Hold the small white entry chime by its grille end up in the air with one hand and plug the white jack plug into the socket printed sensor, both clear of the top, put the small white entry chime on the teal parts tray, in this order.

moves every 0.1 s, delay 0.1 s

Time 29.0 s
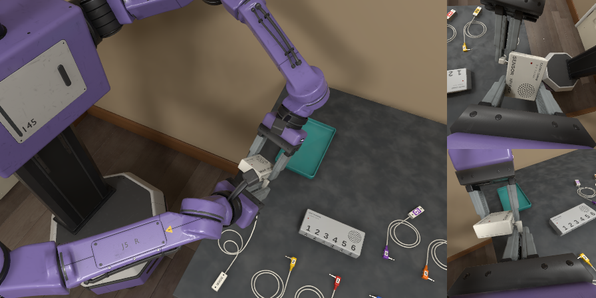C555 R524666342560556557571496430009e412624283 L523667357460582460429500571060e494596440

R492499510
R493498509499498499500
R494498508
R497499506500498500500
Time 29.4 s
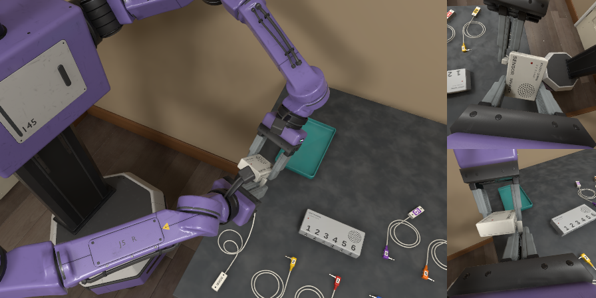C555 R523666344560556557571494430009e412623283 L523667357459582460430500571060e494596441

R500499503502498501500
R503500500504499503500
R504500498504500503500
R504500498504500503500
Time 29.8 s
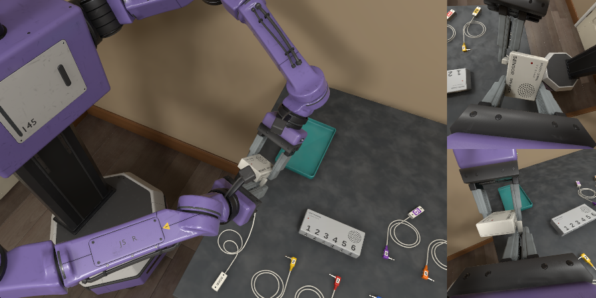C555 R523666343560556557572495430009e412623283 L523667357459582460429500571060e494596440

R503500498
hold
R501500499501501501500
hold
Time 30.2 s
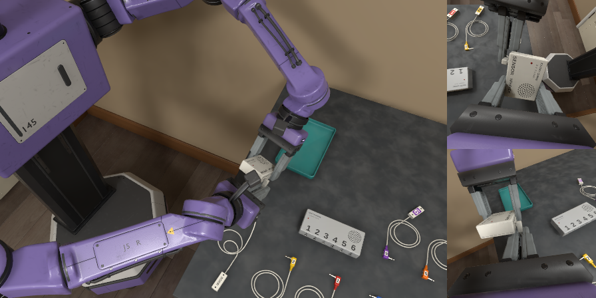C555 R524666343558556560572499431009e413625284 L524667356461582459428500569060e494596440

hold
hold
R500499499500501500509
R499499499
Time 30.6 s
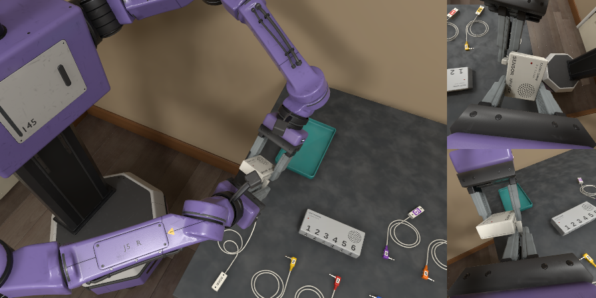C555 R524666343558556559572500430009e413625284 L524667356461582459428500569060e494596440

R497498498
R495496497500500500500
R494495495
R494494494
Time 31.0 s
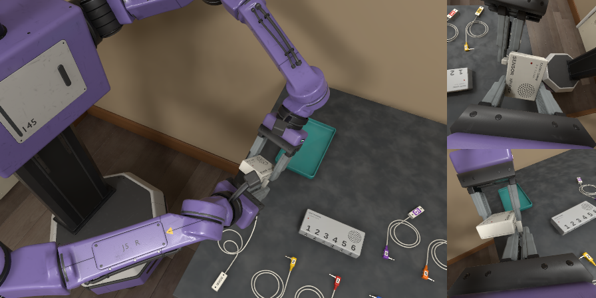C555 R523665342558556559571500430010e412624283 L523667356460582459428500569060e494596440

R494494494
R495495494500500500512
R495497494
R495497495
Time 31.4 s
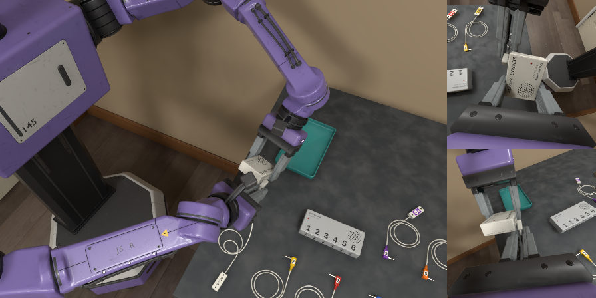C555 R522664341558556559571500430022e410623281 L523667356460582459428500569060e494596440

R493495492
R492492488
R490488482
R489486480500500500503
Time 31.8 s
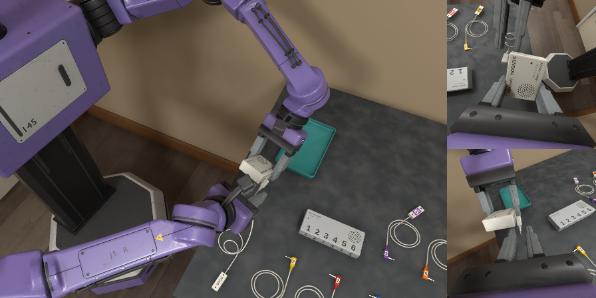C555 R520662338558556559571500430022e408622279 L523667356460582459428500569060e494596440

R492488484
R495493490
hold
hold
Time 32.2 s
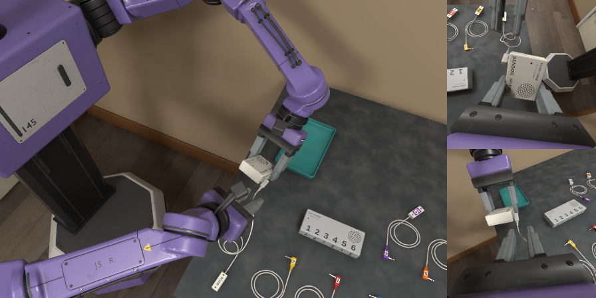C555 R517659333558556559571500430025e405621276 L523667356460582459428500569060e494596440

hold
hold
hold
R491490491 L510498509503498497500
R483480481 L522496520507496493500
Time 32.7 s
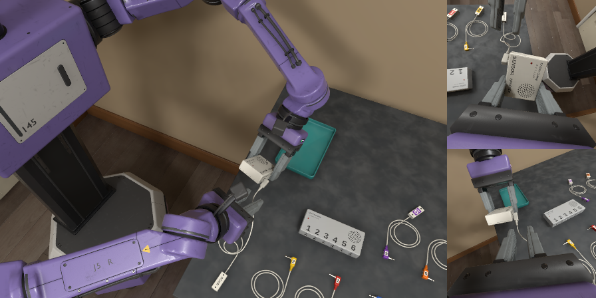C555 R517659333558556559571500430025e405621276 L524667357461583459428500569060e494596440

R475471471 L537493533513492488500
R471469468 L547492542517490485500
R471468467 L553494548521489483500e494483497
R472469468 L556500551522488483500e496487492
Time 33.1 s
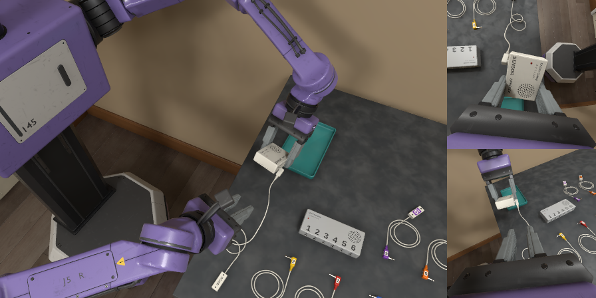C555 R509649323559556559571500429025e395617269 L537666368476592470421500562060e492591441

R476472473 L553514549523488484500e499496487
R481478478 L548525544522488485500
R486485485 L536531534519490487500
R491490490 L526529524515493490500
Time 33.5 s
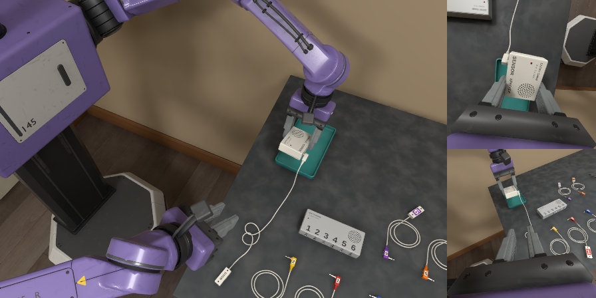C555 R502642315559556559571500430025e388614266 L552671382494599491414500551060e492590436

L516522515
L509515509
L505509505
R500499500
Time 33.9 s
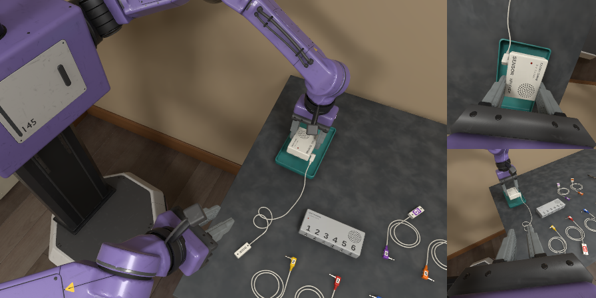C555 R501641314558556559571500430025e387613265 L556677386499600499413500549060e493593433

L501502501
hold
hold
L502508502501500499500
L504516504502500499500
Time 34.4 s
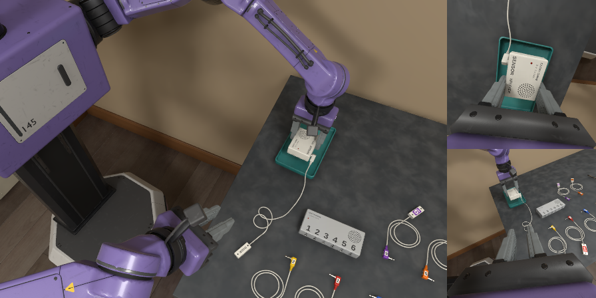C555 R501640314558556559571500430025e387613265 L557678386499600499413500549060e493593433

L505520506
L506520507
L505516507
L504513507
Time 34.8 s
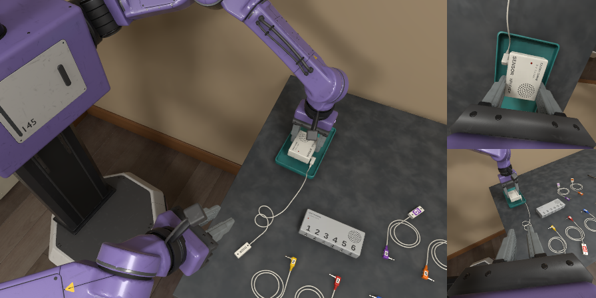C555 R501640314558556559571500430025e387613265 L558684388500600500413500549060e494597431

L503509506
L502506505500500500512
hold
hold
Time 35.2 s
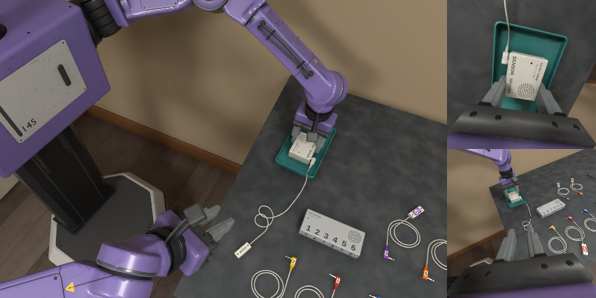C555 R501640314558556559571500430025e387613265 L559687390500600500413500549072e495598432

hold
hold
L500500500
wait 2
L500493500
L500484500e498493505
